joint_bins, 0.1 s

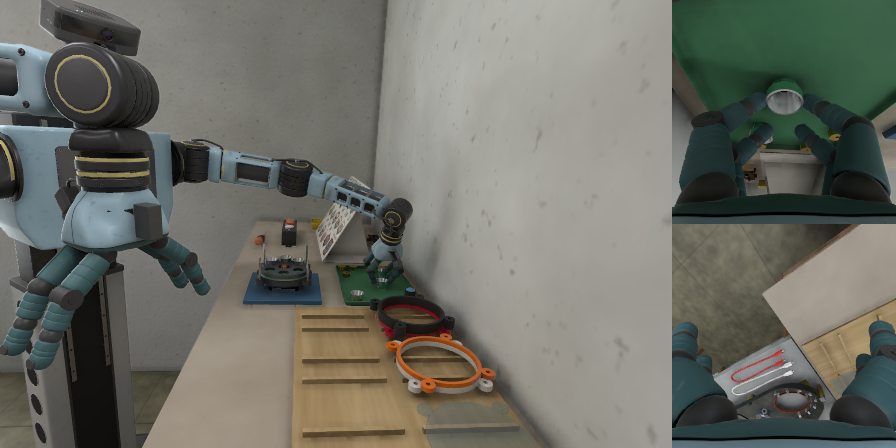R joints 122 35 -121 74 -62 87 117, 557 -234 233, 0 0 -100, -7 100 0, 112, tips 19 -85 119, 19 84 120, -19 84 120, -19 -84 120. L joints 83 47 -100 41 -99 90 -141, 514 538 35, -26 27 -93, -73 -69 0, 32, tips 18 24 131, 19 -24 131, -19 -19 130, -19 20 130. Torso joints 703. Base. Camera 909 -428 422, -49 84 -23, 86 51 5

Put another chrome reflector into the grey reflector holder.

128 128 128 128 128 128 128 255 128 128 128 128 128 128 128 128 128 128 128 128 130 129 128 129 128 130 128 37 128 128 128 128 128 128 128 128 128 128 128 128 128 128 128 128
